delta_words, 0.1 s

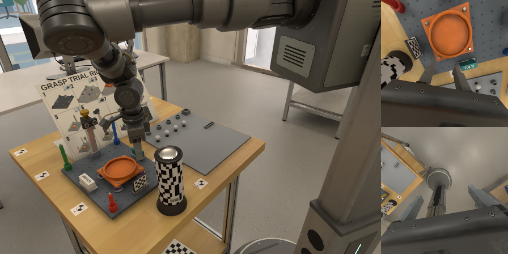R 500 112 986, 0 100 0, 94 0 34, 110. L -176 499 658, 0 100 0, -32 0 95, 44. Base. Camera 601, -1 53 85, 100 1 0

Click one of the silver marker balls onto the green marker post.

R right 0 tipaway 0 L right 16 down 5 away 56 tipaway 0 B500500500
